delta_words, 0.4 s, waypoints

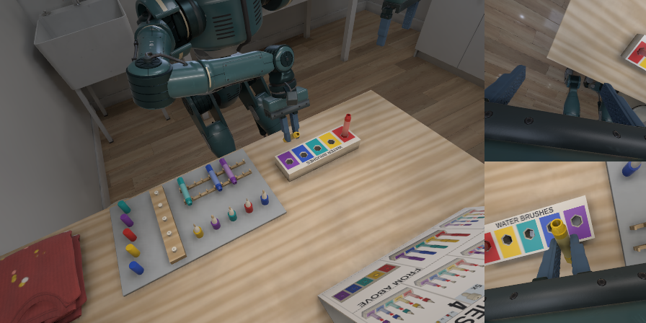R 62 538 544, 12 94 -32, -92 -2 -39, 16. L 373 396 767, 0 100 0, -78 0 -62, 110. Base. Camera 640, -11 75 65, 99 14 0

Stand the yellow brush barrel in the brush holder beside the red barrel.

R right 81 up 18 away 18 tipnear 26 cw 1 tipright 11 close 7 L right 0 B500500500
